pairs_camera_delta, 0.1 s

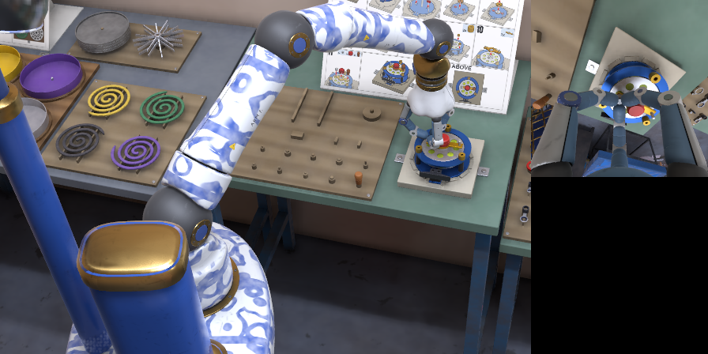R 333 -78 1789, 11 69 71, 93 18 -32, 6, tips 0 -11 133, 10 6 132, -10 5 132. Base. Camera 1317, -10 -69 -71

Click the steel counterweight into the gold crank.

position x=+1 y=+4 z=+4 grip=-6 thumb thumb_x=+0 thumb_y=+10 thumb_z=-7 index index_x=-13 index_y=-8 index_z=-11 middle middle_x=+13 middle_y=-7 middle_z=-11 | base forward=+0 left=+0 turn_left=+0.0
